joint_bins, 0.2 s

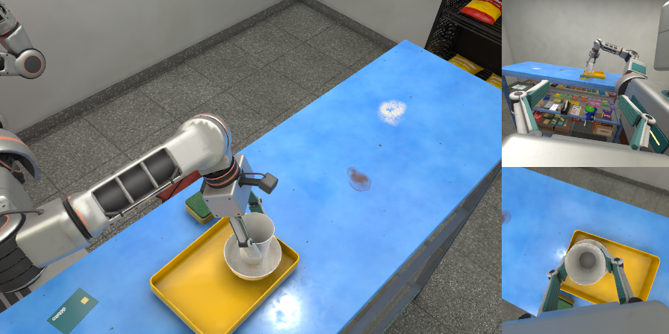R joints 30 121 -20 92 -111 102 14, 364 -769 113, 23 -33 -92, -83 -56 0, 70. L joints 59 -5 17 141 -141 143 -43, 326 96 236, 11 -99 -7, -99 -11 -10, 144. Torso joints 337. Camera -57 -1118 933, 49 44 -75, 71 -70 5

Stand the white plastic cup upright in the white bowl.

130 126 123 132 126 124 132 124 128 128 128 128 128 128 128 255 128
